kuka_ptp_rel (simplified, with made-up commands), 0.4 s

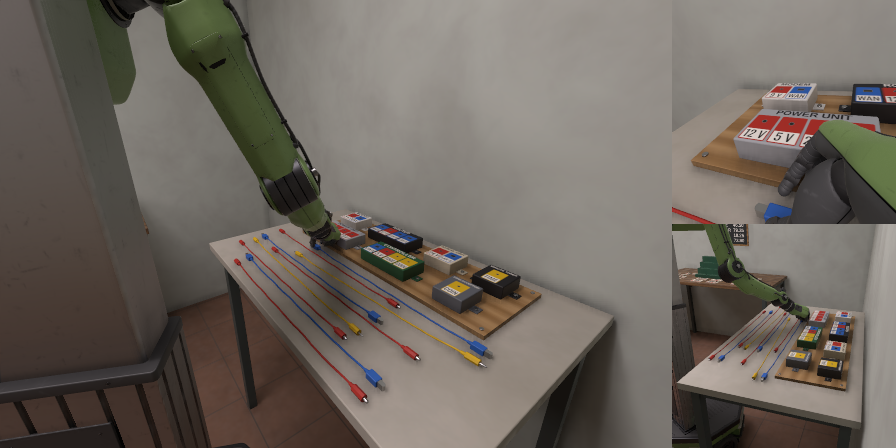R joints -5 25 63 -10 86, 474 -395 824, 55 33 -76, 52 -86 0, 12, tips 15 27 124, 15 66 125, 6 44 74, -10 40 66. Torso joints 889. Base. Camera -494 -307 1258, 92 -14 -36, -16 -99 -2

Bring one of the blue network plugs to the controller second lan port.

PTP_REL {A1 0.40, A2 -0.70, A3 -1.47, A4 0.88, A5 -1.01}
GRIP(12.6)
